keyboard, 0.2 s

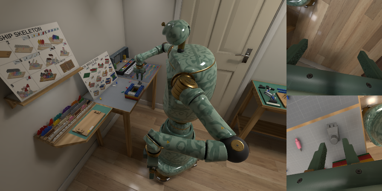R -35 721 1217, -1 100 0, 89 1 -45, 36. L 46 709 352, 0 100 0, -10 0 -100, 110. Base. Camera 792, 0 61 79, 100 0 0

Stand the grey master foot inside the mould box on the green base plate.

R> f8
